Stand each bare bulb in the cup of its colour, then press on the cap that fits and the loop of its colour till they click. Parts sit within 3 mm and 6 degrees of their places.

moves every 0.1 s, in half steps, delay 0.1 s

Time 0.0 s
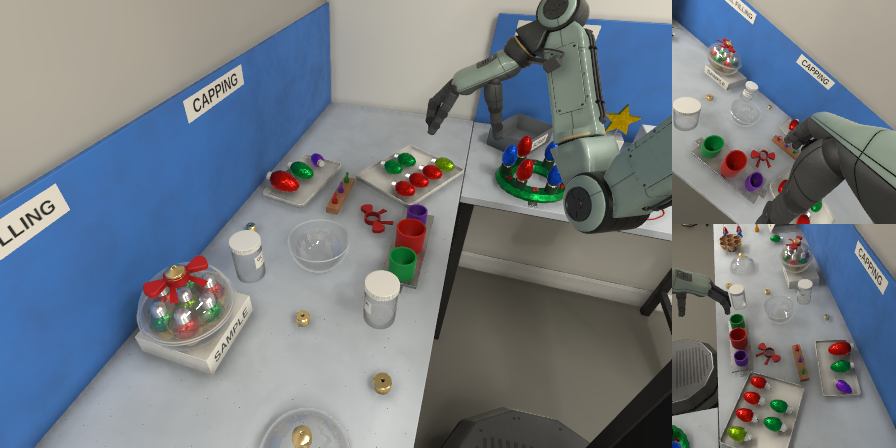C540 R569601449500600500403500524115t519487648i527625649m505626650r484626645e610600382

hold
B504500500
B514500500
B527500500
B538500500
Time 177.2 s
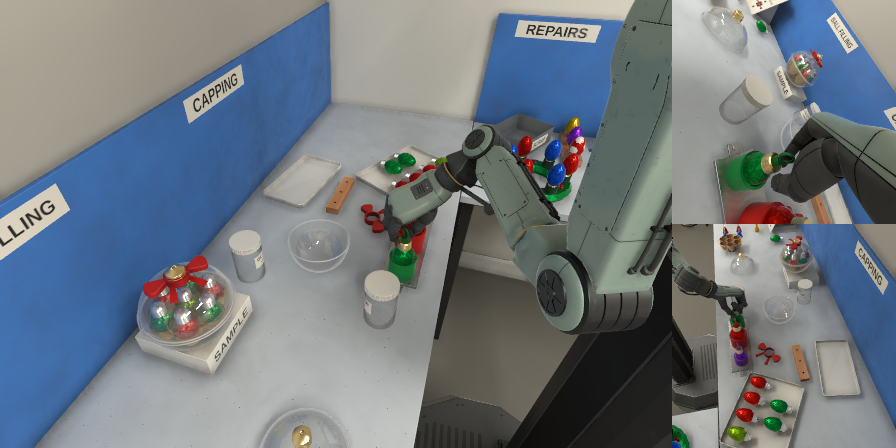C540 R536651419491596527404499472004t519540649i521573650m508552589r487548580e578596331

hold
R499500503
hold
hold
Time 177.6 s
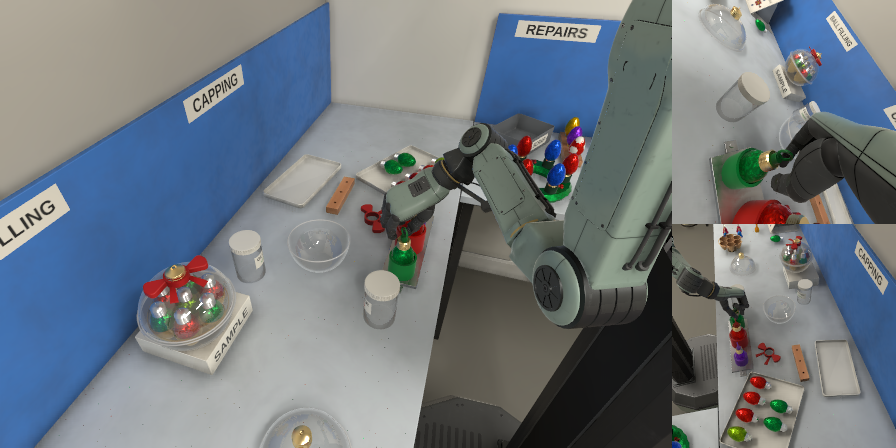C540 R535651421491596527404499472004t519540649i521573650m508552589r487548580e578596334

hold
hold
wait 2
R500482500
R499468498
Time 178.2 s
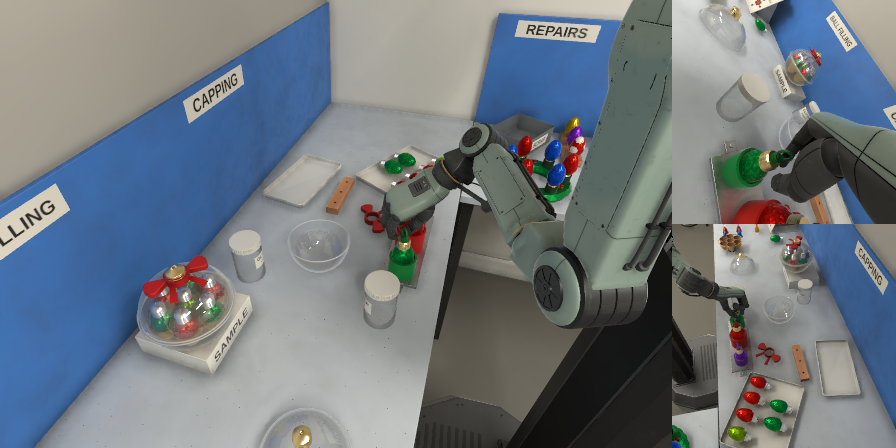C540 R535650421491596527404499472004t519540649i521573650m508552589r487548580e578596334

R501468490
R504476479
R505486472
R504496470
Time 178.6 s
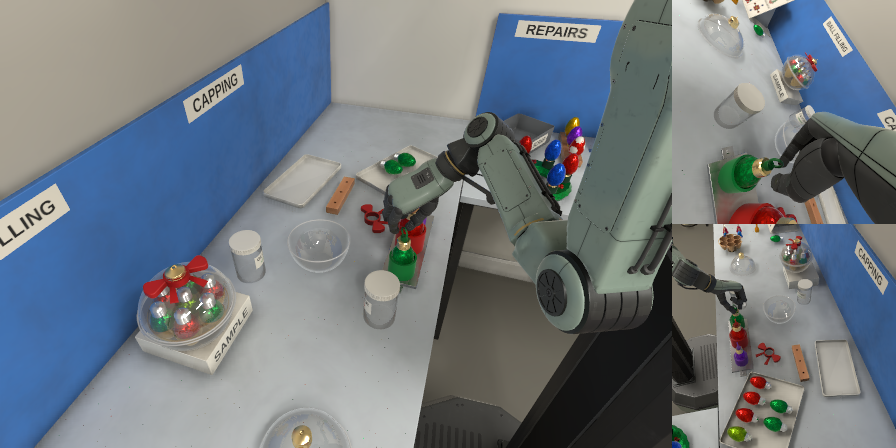C540 R536644418491596527404499472004t519540649i521573650m508552589r487548580e578596331

R503500482
R501500495498500501500
hold
hold
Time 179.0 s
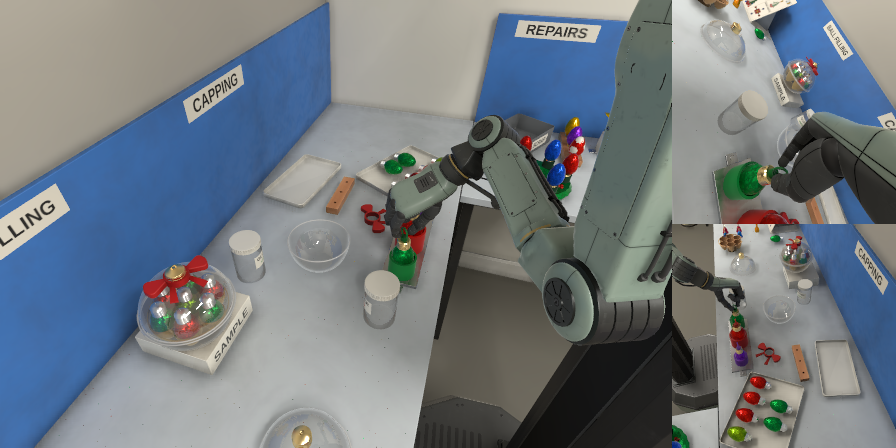C540 R536644415490596527404498472004t519540649i521573650m508552589r487548580e578595328

hold
Rt500505500i501496500
Rt500506500i501494500
Rt500506500
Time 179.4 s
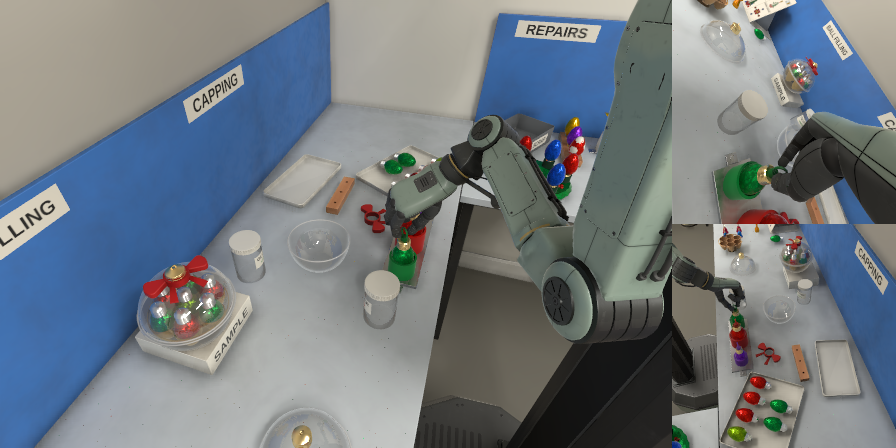C540 R536644415490596527404498472001t520542649i521572650m508552589r487548580e578595328

Rt500506500i501494500
Rt500506500i501494500
Rt500502499i500496500
Rt500505498i500495498m500500498r500500498
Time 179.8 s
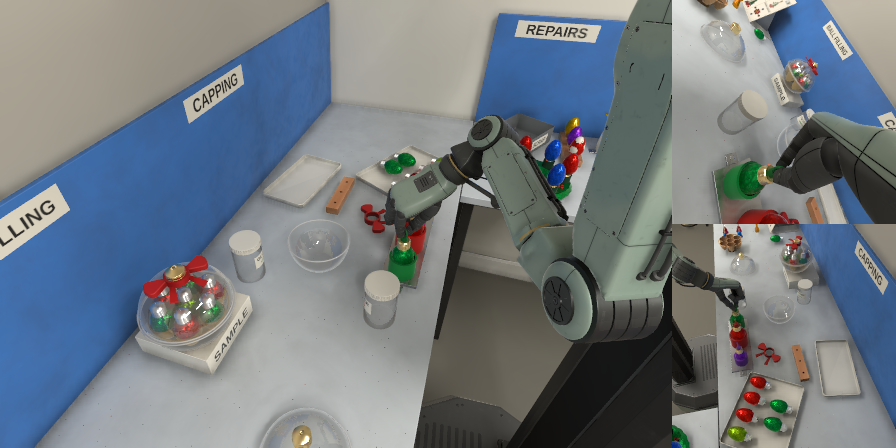C540 R536644415490596527404498472000t520548649i522565651m508552589r487548580e578595328

Rt500504499
Rt501507499i501496499m500500497r500501497
Rm500500497r500501497
Rm500500497
